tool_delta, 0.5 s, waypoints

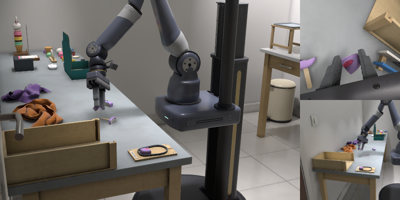R -188 478 1405, 9 81 -58, -35 -52 -78, 32. Base. Camera 1321, 0 31 95, 100 -1 0

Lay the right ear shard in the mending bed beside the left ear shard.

R606553576486510563497 B500500500
